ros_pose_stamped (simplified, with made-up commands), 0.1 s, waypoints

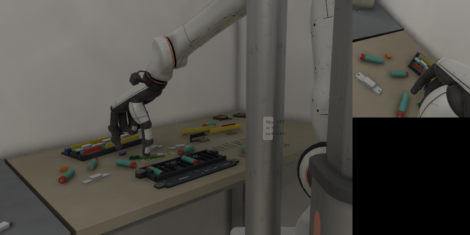R 390 443 867, 0 -1 -100, 55 83 -1, 56, tips 21 13 177, 21 119 178, 9 62 105, -14 57 89, -31 57 82. Base. Camera -549 246 1149, 98 7 -21, 7 -100 -3
pose: {position: {x: 0.3902, y: 0.4431, z: 0.8672}, orientation: {x: -0.290, y: -0.957, z: 0.003, w: 0.001}}
gripper: {position: 0.0563}
thumb: {thumb_x: 0.0209, thumb_y: 0.0129, thumb_z: 0.1768}
index: {index_x: 0.0211, index_y: 0.1193, index_z: 0.1778}
middle: {middle_x: 0.0092, middle_y: 0.0618, middle_z: 0.1046}
ring: {ring_x: -0.0137, ring_y: 0.0574, ring_z: 0.0893}
little: {little_x: -0.0306, little_y: 0.0568, little_z: 0.0816}
base: {forward: 0.0000, left: 0.0000, turn_left: 0.000}

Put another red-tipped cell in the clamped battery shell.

pose: {position: {x: 0.4088, y: 0.4644, z: 0.8572}, orientation: {x: -0.265, y: -0.964, z: -0.008, w: 0.002}}
gripper: {position: 0.0569}
thumb: {thumb_x: 0.0210, thumb_y: 0.0130, thumb_z: 0.1768}
index: {index_x: 0.0212, index_y: 0.1188, index_z: 0.1785}
middle: {middle_x: 0.0092, middle_y: 0.0618, middle_z: 0.1050}
ring: {ring_x: -0.0137, ring_y: 0.0574, ring_z: 0.0922}
little: {little_x: -0.0300, little_y: 0.0563, little_z: 0.0832}
